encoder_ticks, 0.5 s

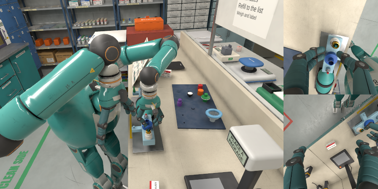R joints 104 70 -52 104 116 -115 -24, 384 -215 325, 0 0 -100, 0 100 0, 126, tips 0 -75 146, 12 74 147, -12 74 147. L joints 111 41 -81 105 -74 84 -50, 377 3 156, 0 0 -100, -73 -68 -1, 29, tips 0 24 146, 12 -23 146, -12 -23 147. Torso joints 481. Base. Camera 671 -517 694, -45 71 -54, 86 51 -5
3232,2841,1455,3230,3367,744,1777,126,0,-75,146,12,74,147,-12,74,147,3309,2509,1132,3248,1207,3002,1481,29,0,24,146,12,-23,146,-12,-23,147,481,0,0,2048

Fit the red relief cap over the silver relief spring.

3232,2841,1455,3230,3367,744,1777,126,0,-75,146,12,74,147,-12,74,147,3268,2741,1124,3351,1216,3012,1496,38,0,28,146,12,-27,147,-12,-27,147,481,0,0,2048
